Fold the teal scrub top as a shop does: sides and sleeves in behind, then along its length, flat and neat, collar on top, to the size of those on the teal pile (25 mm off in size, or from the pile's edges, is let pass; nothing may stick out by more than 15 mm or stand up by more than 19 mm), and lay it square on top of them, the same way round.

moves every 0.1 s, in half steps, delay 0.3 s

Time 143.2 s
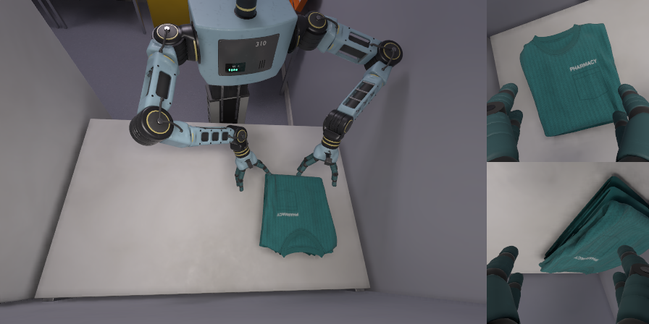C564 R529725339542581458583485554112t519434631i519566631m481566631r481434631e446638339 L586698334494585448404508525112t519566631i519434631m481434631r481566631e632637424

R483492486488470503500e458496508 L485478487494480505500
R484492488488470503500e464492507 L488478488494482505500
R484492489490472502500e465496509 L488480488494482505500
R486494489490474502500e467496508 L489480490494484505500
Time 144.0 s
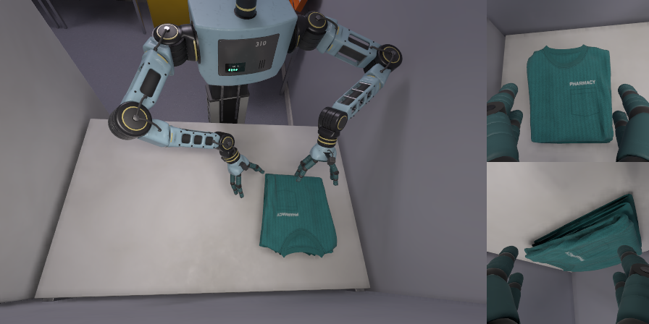C564 R524723334553577465559496581112t519434631i519566631m481566631r481434631e433637341 L582691329500581442400502503112t519566631i519434631m481434631r481566631e631637419

hold
L498498501
hold
hold
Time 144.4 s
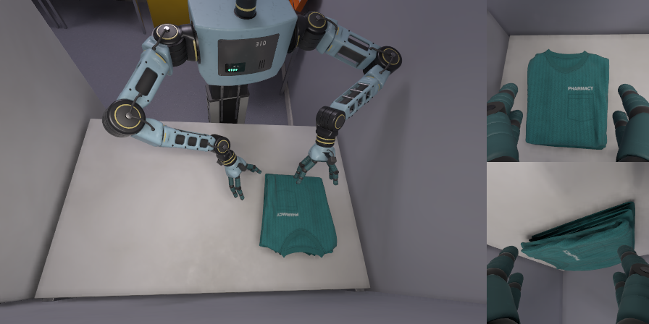C564 R523722333555577468550500586112t519434631i519566631m481566631r481434631e430636342 L581689328502580440400500497112t519566631i519434631m481434631r481566631e630638418

hold
hold
R501500502
L499498503
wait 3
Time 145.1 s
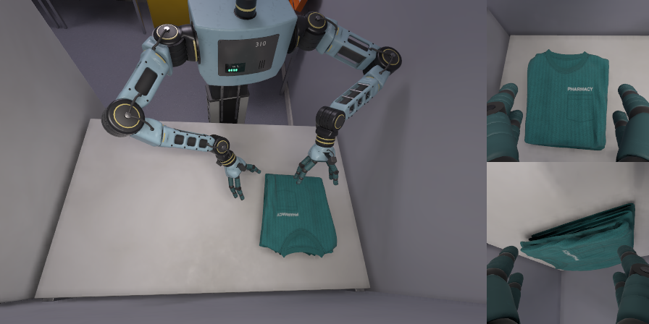C564 R523722333556577468550500587112t519434631i519566631m481566631r481434631e430636342 L581689327502580440400500496112t519566631i519434631m481434631r481566631e630638417

R499498503
hold
Re499502498 L499498503e499504498
Re497504499 Le501508497
hold
Re496506500 L498496501e501518497
Re494506501 Le502522499
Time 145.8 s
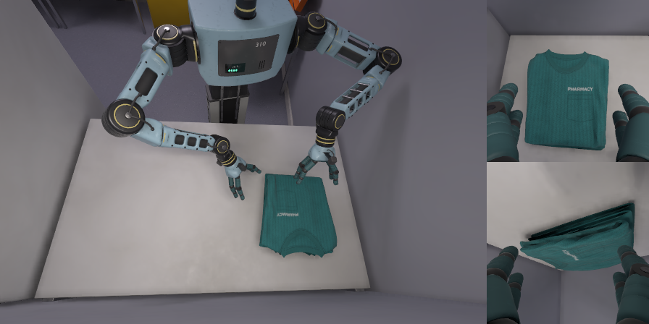C564 R523722333555577468550500587112t519434631i519566631m481566631r481434631e430637342 L581689328502580440400500496112t519566631i519434631m481434631r481566631e631638417

Re494508501 Le502528499
R499496503e492508501 Le502530499
Re490510502 Le502532499
Re491512504 Le500534496
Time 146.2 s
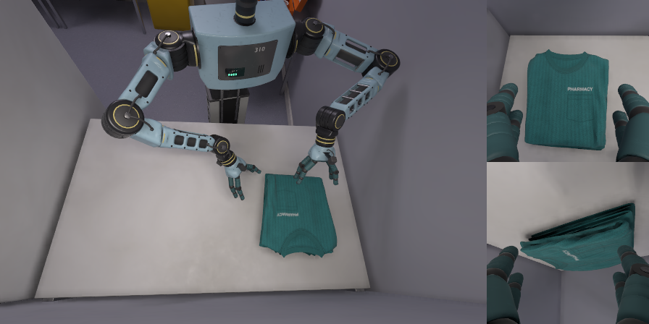C564 R523722333555577468550500587112t519434631i519566631m481566631r481434631e429638342 L581689327502580440400500496112t519566631i519434631m481434631r481566631e631641417

Re492512506 L499498503e498536496
Re492512506 Le500538496
Re493512508 Le498540496
Re493514508 Le499542492
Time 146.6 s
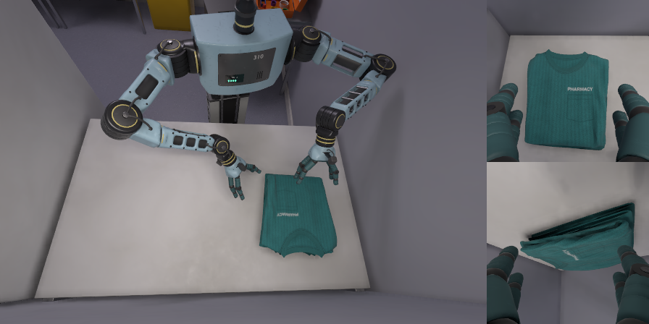C564 R523722333555577468550500587112t519434631i519566631m481566631r481434631e427640343 L581688327502580440400500496112t519566631i519434631m481434631r481566631e631646417

Re493512510 Le498536495
Re491514510 Le497536493
Re492514512 Le497536493
Re493514514 Le497538493
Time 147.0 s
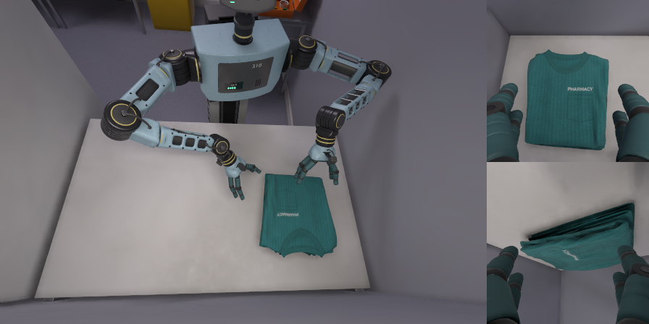C564 R523722333555577468550500587112t519434631i519566631m481566631r481434631e426642344 L581688328502580440400500496112t519566631i519434631m481434631r481566631e631653417

Re491516515 Le496538491
R501500502e492516517 Le496538491
Re492518517 Le495538489
Re493518518 L499500503e495538489
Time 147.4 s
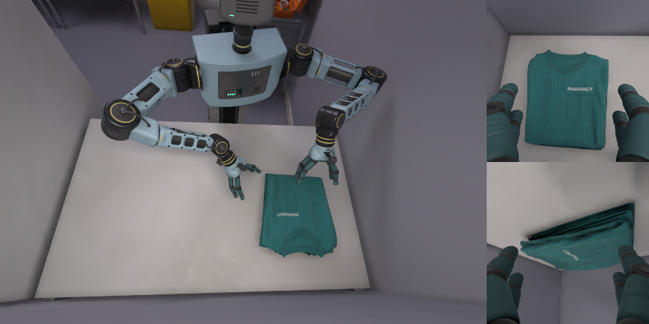C564 R523722333555577468550500587112t519434631i519566631m481566631r481434631e425644346 L581688328502580440400500496112t519566631i519434631m481434631r481566631e630659416

Re492518517 Le496534491
R499500503e492516517 Le494530492
Re493516514 Le496526491
Re494514511 Le497522493
